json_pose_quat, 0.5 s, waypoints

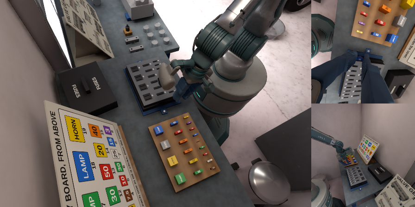R 393 173 951, 25 5 -97, 96 13 25, 18. Camera 602 475 1524, -19 -45 -88, -96 26 7
{"arm": {"position": [0.393, 0.173, 0.951], "rotation": [0.079, 0.652, 0.747, 0.101], "gripper": 0.018}}

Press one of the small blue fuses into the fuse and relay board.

{"arm": {"position": [0.402, 0.125, 0.947], "rotation": [0.085, 0.653, 0.746, 0.100], "gripper": 0.013}}
